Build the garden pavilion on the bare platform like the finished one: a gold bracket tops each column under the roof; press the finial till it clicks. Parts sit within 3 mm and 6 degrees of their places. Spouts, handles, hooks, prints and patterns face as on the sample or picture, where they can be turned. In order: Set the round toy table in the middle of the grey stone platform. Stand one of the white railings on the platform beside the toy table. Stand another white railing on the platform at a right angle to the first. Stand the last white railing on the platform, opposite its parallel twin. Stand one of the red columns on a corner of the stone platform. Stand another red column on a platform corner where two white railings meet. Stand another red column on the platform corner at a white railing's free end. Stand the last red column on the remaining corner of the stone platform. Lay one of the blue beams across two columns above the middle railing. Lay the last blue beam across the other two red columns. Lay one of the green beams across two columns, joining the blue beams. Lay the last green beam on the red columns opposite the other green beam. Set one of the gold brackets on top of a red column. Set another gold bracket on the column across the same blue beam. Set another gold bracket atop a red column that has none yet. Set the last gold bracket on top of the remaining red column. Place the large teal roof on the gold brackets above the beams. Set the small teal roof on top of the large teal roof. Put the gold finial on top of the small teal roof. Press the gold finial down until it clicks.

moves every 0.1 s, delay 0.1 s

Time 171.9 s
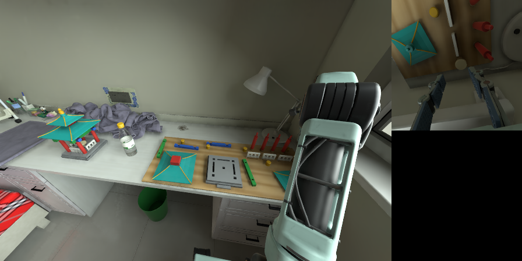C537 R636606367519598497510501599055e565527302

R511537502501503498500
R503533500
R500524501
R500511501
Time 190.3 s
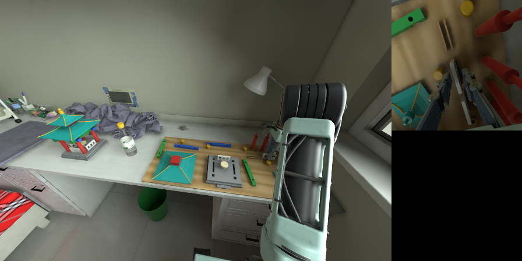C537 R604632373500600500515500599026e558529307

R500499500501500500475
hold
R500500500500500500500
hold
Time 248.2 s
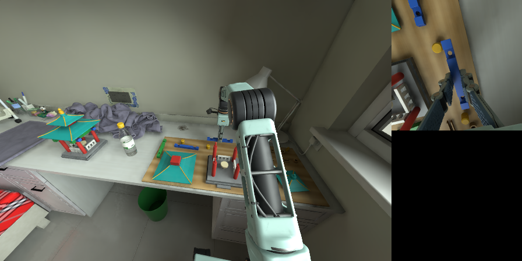C537 R538623400500600501515499599017e532533314

R501452486
R501453486
R501455485
R501459482
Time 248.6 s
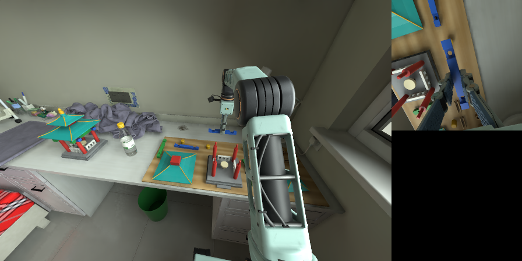C537 R538603394500600501515499599017e533525306

R501471476
R502483469
R502498466
R502510467499499500500
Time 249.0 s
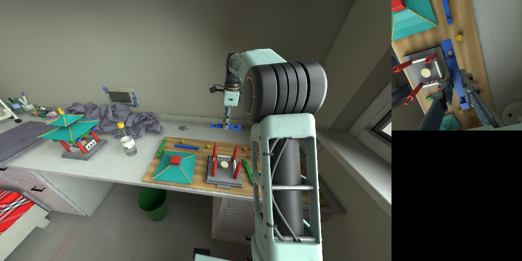C537 R539589381500600501515499599017e534515292

R501516476
R500515485
R500509494
hold
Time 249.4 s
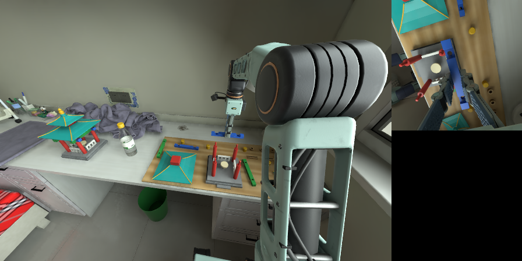C537 R539595372500600500514500599017e534511286

hold
R499501492500500499500
R497504485500501499500
R497507486500501499500
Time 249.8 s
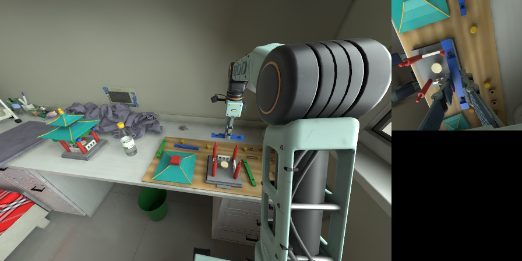C537 R539596371500600500514500599017e534511285

R498510492
R499510496
R500507498
R500508500
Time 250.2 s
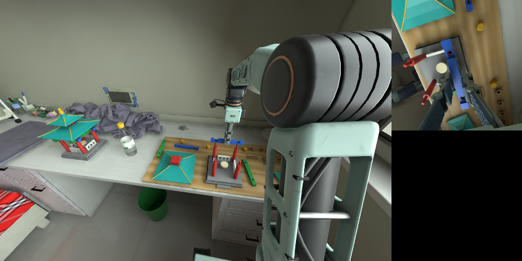C537 R539600366501600500515500599017e534510282

R500511500
R500514500
R500516500
R500516500500500501500
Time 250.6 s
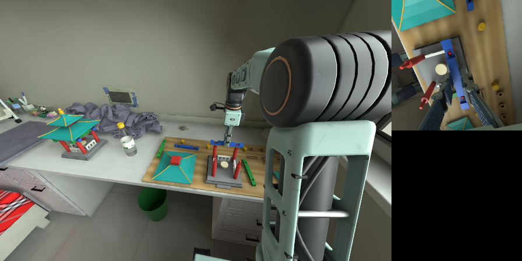C537 R539604367501600500515500599017e534510283

R500514499
R500508500500500502500
hold
hold
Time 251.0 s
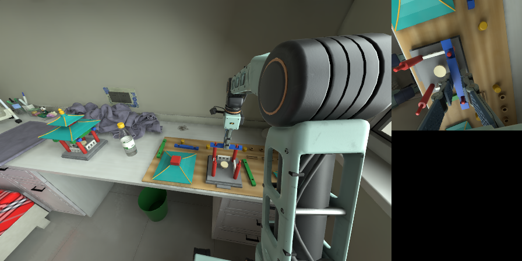C537 R539607367500600500515500599017e534510284

R500503499500499500500
R500500499500499500516
R500500499500499500500
R500500500
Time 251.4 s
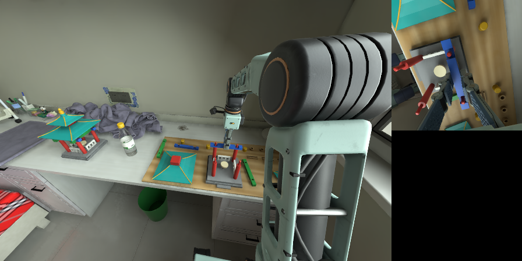C537 R539607366500600500514500599017e534510283

hold
R500497500
R500486500
R499473501
